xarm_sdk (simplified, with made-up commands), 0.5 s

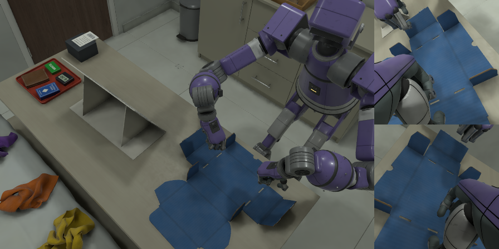R 519 -123 109, -3 -24 -97, 13 96 -24, 22, tips 16 19 107, 19 68 107, 6 44 75, -10 40 66. L 502 147 119, -3 25 -97, -13 96 25, 5, tips 16 -19 106, 20 -35 72, 6 -43 75, -10 -40 66. Base. Camera 1121 339 1121, -45 -45 -77, -73 69 3
right.set_servo_cartesian([519.4, -123.0, 108.6, -166.1, 0.0, 172.4])
right.set_gripper_position(191)
right.move_thumb(16.2, 19.3, 107.3)
right.move_index(18.6, 68.1, 107.0)
right.move_middle(6.2, 43.8, 74.5)
right.move_ring(-10.1, 40.4, 65.9)
left.set_servo_cartesian([501.7, 146.8, 118.8, 165.3, 0.1, -172.6])
left.set_gripper_position(44)
left.move_thumb(16.4, -19.2, 106.4)
left.move_index(20.2, -34.9, 72.2)
left.move_middle(6.3, -43.4, 74.7)
left.move_ring(-10.1, -40.3, 65.8)
base.move(0.0, 0.0, 0.0)

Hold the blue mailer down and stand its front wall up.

right.set_servo_cartesian([518.5, -104.2, 119.9, -169.7, -0.2, 173.9])
right.set_gripper_position(614)
right.move_thumb(16.8, -12.4, 123.0)
right.move_index(15.6, 105.5, 123.5)
right.move_middle(6.1, 43.8, 74.5)
right.move_ring(-10.1, 40.4, 66.0)
left.set_servo_cartesian([491.6, 137.2, 136.6, 168.1, 0.2, -174.1])
left.move_thumb(16.6, -19.1, 106.4)
left.move_index(20.2, -34.9, 72.1)
left.move_middle(6.2, -43.1, 75.4)
left.move_ring(-10.1, -40.0, 65.4)
base.move(0.0, -0.1, 0.0)
